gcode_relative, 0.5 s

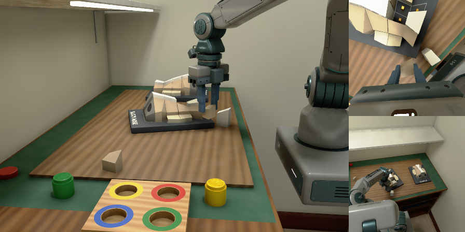R 403 33 85, -1 -1 -100, -78 -63 1, 34. Base. Camera 409 924 334, 10 -95 -30, -99 -10 0

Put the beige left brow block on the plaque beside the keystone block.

G91 G1 X42.4 Y-99.8 Z30.4 A-0.1 B-0.2 C-16.8 S0.3
